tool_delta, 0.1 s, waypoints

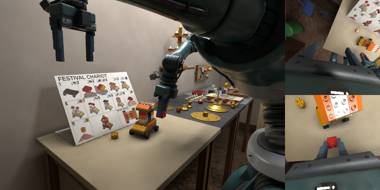R 86 220 695, -14 99 9, 56 1 83, 30. L -181 1 481, -1 100 0, 48 0 88, 88. Base. Camera 346, 1 21 98, 100 -3 0

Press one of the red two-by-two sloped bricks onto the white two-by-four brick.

R509499486511500437471 L500500501500500501500 B500500500
